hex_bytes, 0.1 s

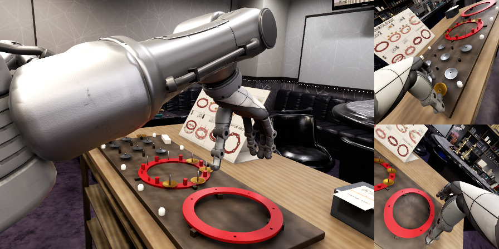R 102 184 509, 0 100 0, 80 0 59, 104, tips 9 -10 133, 25 112 135, 7 113 135, -11 113 131. L -303 322 1093, 0 99 -14, -100 1 5, 26, tips 15 -21 122, 17 -80 123, 7 -47 80, -11 -43 72. Camera 376, 1 24 97, 100 -3 0

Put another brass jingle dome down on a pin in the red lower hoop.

8038068028008008000008008008008008008008008008008008008007FA7FF832800800800BE6800800800800800800800800800800800800
